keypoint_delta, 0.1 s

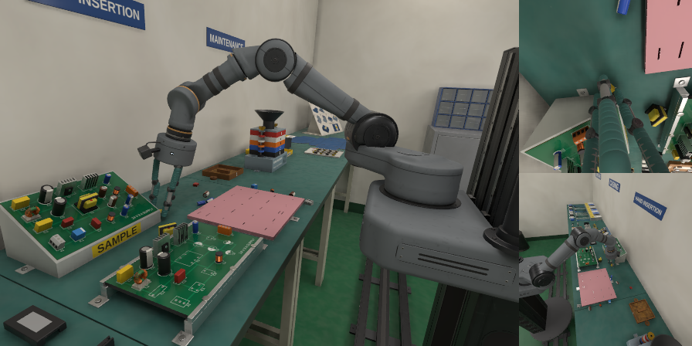R -250 329 740, -24 97 -3, 96 24 10, 31. Base. Camera 353, 1 28 96, 100 -5 0

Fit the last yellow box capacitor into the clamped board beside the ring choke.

R514485500507502496497498501 B500500500
